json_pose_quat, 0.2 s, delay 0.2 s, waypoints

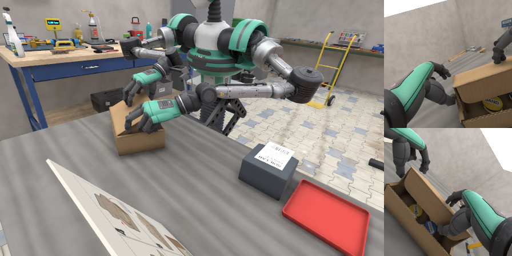R 506 58 106, 34 -10 -93, 94 0 34, 64, tips 16 6 124, 24 85 126, 6 84 125, -10 40 66, -21 39 60. L 589 201 94, 30 -42 -85, -88 22 -42, 49, tips 14 -17 123, 24 -80 126, 7 -81 125, -10 -40 66, -22 -39 60. Base. Camera 871 670 409, -64 -59 -49, -70 71 7
{"right": {"position": [0.506, 0.058, 0.106], "rotation": [0.157, 0.703, 0.688, 0.089], "gripper": 0.064, "thumb": [0.016, 0.006, 0.124], "index": [0.024, 0.085, 0.126], "middle": [0.006, 0.084, 0.125], "ring": [-0.010, 0.040, 0.066], "little": [-0.021, 0.039, 0.060]}, "left": {"position": [0.589, 0.201, 0.094], "rotation": [0.003, 0.564, -0.780, 0.270], "gripper": 0.049, "thumb": [0.014, -0.017, 0.123], "index": [0.024, -0.080, 0.126], "middle": [0.007, -0.081, 0.125], "ring": [-0.010, -0.040, 0.066], "little": [-0.022, -0.039, 0.060]}, "base": [0.000, 0.000, 0.000]}

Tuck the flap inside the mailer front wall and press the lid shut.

{"right": {"position": [0.508, 0.058, 0.098], "rotation": [0.174, 0.698, 0.688, 0.101], "gripper": 0.044, "thumb": [0.015, 0.018, 0.124], "index": [0.023, 0.078, 0.125], "middle": [0.006, 0.078, 0.125], "ring": [-0.010, 0.040, 0.063], "little": [-0.021, 0.039, 0.058]}, "left": {"position": [0.587, 0.203, 0.078], "rotation": [0.004, 0.565, -0.782, 0.263], "gripper": 0.068, "thumb": [0.010, 0.002, 0.121], "index": [0.023, -0.080, 0.126], "middle": [0.007, -0.080, 0.125], "little": [-0.021, -0.039, 0.059]}, "base": [0.000, 0.000, 0.001]}
